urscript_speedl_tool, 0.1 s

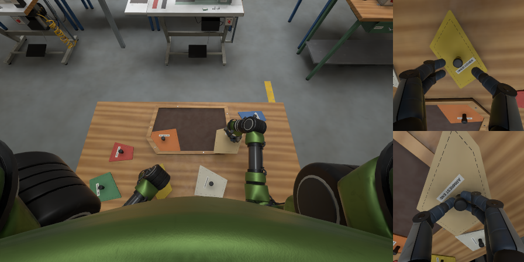R 198 835 335, 1 100 -2, 74 -2 -67, 8, tips 0 -13 145, 12 12 146, -12 13 146. L -206 850 95, 5 100 -1, -98 6 20, 48, tips 0 33 145, 12 -32 147, -12 -32 147. Base. Head 0 66. Camera 1781, 0 91 41, 100 0 0

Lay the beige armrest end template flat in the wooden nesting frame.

speedl(in_tool([-0.080, -0.216, 0.039, -0.16, -0.09, -0.05]), a=5) # right
rq_move(255) # right
set_thumb([0.000, 0.000, 0.000]) # right
set_index([0.000, 0.000, 0.000]) # right
set_middle([0.000, 0.000, 0.000]) # right
speedl(in_tool([0.000, 0.000, 0.000, 0.00, 0.00, 0.00]), a=5) # left
rq_move(157) # left
set_thumb([0.000, 0.000, 0.000]) # left
set_index([0.000, 0.000, 0.000]) # left
set_middle([0.000, 0.000, 0.000]) # left
set_base([0.000, 0.000, 0.00])
set_head([0.00, 0.00])
